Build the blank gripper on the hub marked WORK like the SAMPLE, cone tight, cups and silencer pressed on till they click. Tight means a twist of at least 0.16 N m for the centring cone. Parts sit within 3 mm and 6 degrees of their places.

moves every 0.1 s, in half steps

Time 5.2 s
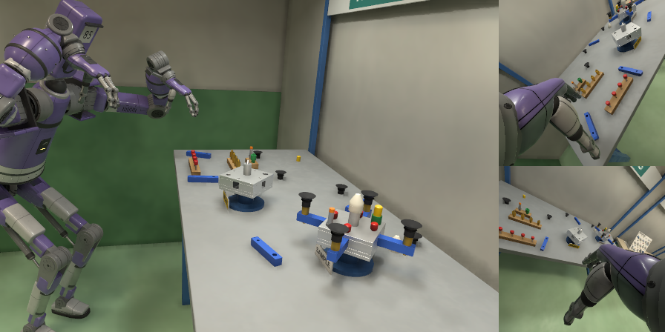C518 R390547526500600500597500476096t515488623i521606624m504606625r487607622e339545480 L434569625500600500403500524096t515512623i521394624m504394625r487393622e396574682

hold
R500496500 L500496500
R498484500e498486500 L500484500e498486500
R498470500e496472501 L498470500e496472499
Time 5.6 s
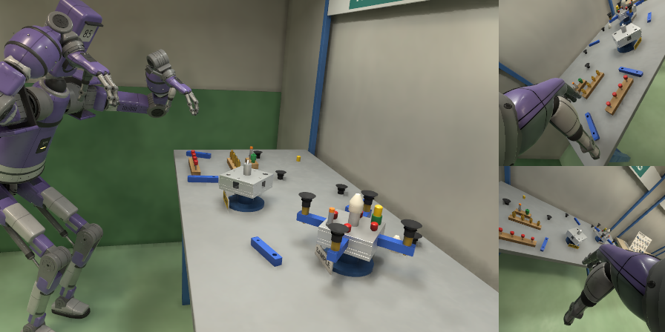C518 R390544526500600500597500476096t515488623i521606624m504606625r487607622e339544480 L434567625500600500403500524096t515512623i521394624m504394625r487393622e396573682

R498460500e494460503 L498458500e494460499
R500452500e497454505 L500450500500500498500e497454496
R500444500500500498500e501454508 L500444500e501452492
R500448500e501456506 L500450500e499456494
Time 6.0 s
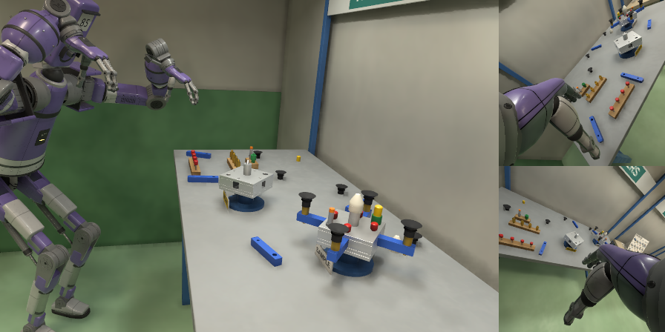C518 R389534527501600500597499476096t515488623i521606624m504606625r487607622e339535481 L434556625501600500403501524096t515512623i521394624m504394625r487393622e396563681

R500452500e497456505 L500452500e497454496
R500460500e496460503 L500460500e496460499
R500458500e499460504 L500458500e497460496
R500460500e496462503 L500460500e495462497
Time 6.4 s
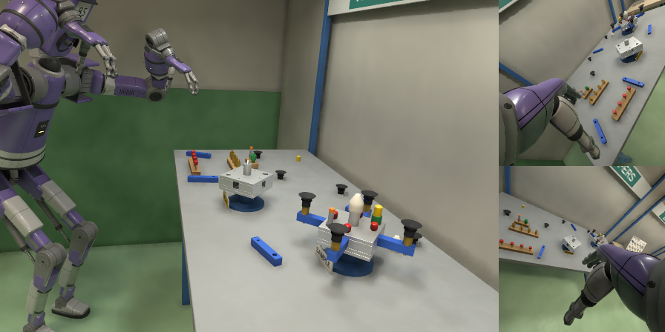C518 R389524526501600500597499476096t515488623i521606624m504606625r487607622e338526482 L434547625501600500403501524096t515512623i521394624m504394625r487393622e395554680

R500456500e496458503 L500456500e497458496
R500458500e496460503 L500458500e495460497
R500462500e498462502 L500460500e495460497
R500460500e496460503 L500460500e493460497
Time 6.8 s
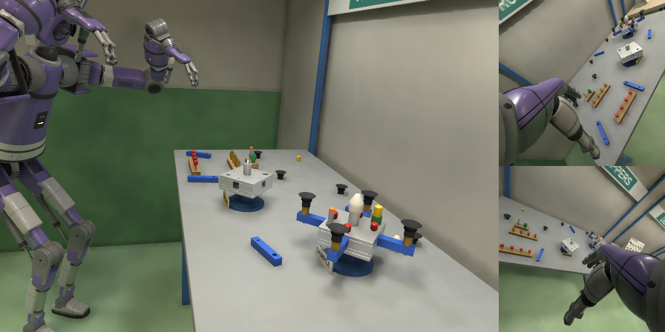C518 R389515526501600500597499476096t515488623i521606624m504606625r487607622e338517482 L434538625501600500403501524096t515512623i521394624m504394625r487393622e394545679

R502466500e494462501 L502466500e492464499
R502478500e494472501 L502480500500500502500e492474499
R502494500500500502500e498488500
R502500500
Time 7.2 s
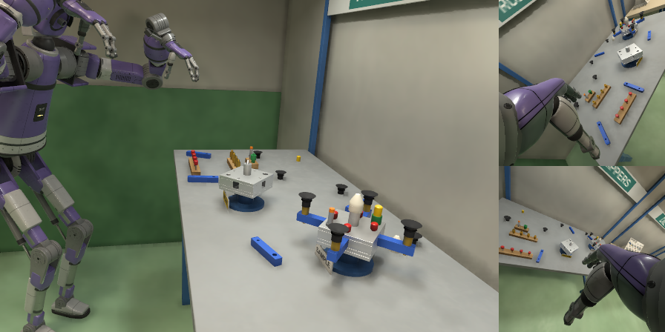C518 R390512526500600500597500476096t515488623i521606624m504606625r487607622e337512483 L434534625500600500403500524096t515512623i521394624m504394625r487393622e392540679

L500500500
hold
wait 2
Lr500501500
Li501500500m501500500r500518501
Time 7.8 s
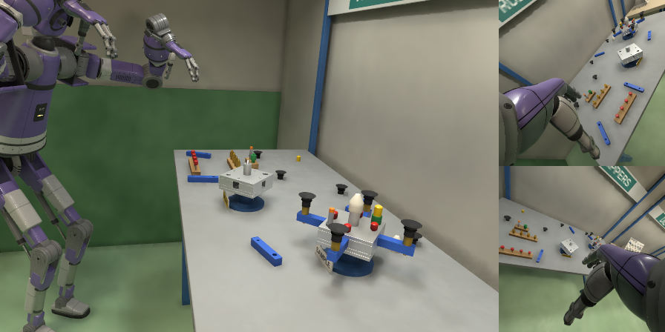C518 R390512526500600500597500476096t515488623i521606624m504606625r487607622e337512483 L434534625500600500403500524096t515512623i521394624m504394625r487395622e392540679

Li502500500r500547490
Li502500500m502500500r502562461
Lr503542450
R500500500 Lr502515459
